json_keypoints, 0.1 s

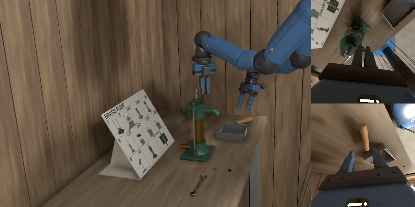R 459 -438 883, 21 32 -92, -82 57 0, 51. L 562 -35 1069, -1 -1 -100, -86 -50 1, 12. Base. Camera 126 1576 1497, 37 -89 -27, -93 -37 -6
{"right": {"points": [433.9, -476.0, 993.8, 488.9, -458.4, 882.7, 430.0, -417.9, 882.9]}, "left": {"points": [563.1, -33.7, 1189.5, 548.5, -42.8, 1069.6, 576.4, -26.5, 1069.3]}, "base": [0.0, 0.0, 0.000]}

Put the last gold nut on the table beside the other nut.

{"right": {"points": [433.5, -475.3, 994.4, 488.6, -457.8, 883.3, 429.7, -417.3, 883.5]}, "left": {"points": [531.6, 1.0, 1171.1, 516.8, -4.1, 1051.3, 544.7, 4.7, 1051.0]}, "base": [0.0, 0.1, 0.000]}
